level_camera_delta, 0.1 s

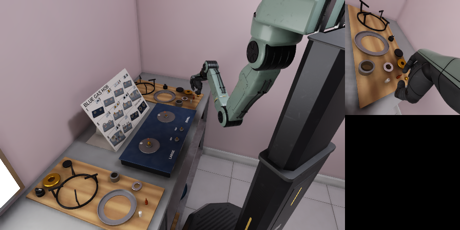R 159 772 1265, -1 100 -1, -32 1 95, 14, tips 22 33 128, 23 80 130, 8 53 89, -13 48 80. Base. Camera 865, 1 61 80, 100 -1 0

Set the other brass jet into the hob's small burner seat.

R526503545501497500499t499500500i500500500m500500500r500500500
